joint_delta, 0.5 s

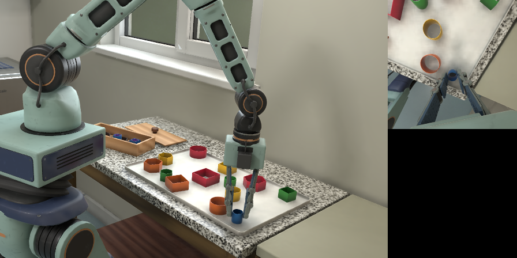R joints 71 42 7 109 -9 30 -80, 222 -423 43, 0 1 -100, 36 -93 0, 28. Torso joints 371. Base. Camera -702 -750 557, 85 43 -31, 47 -88 6

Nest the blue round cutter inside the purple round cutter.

R482400521553508551507494 B500500500
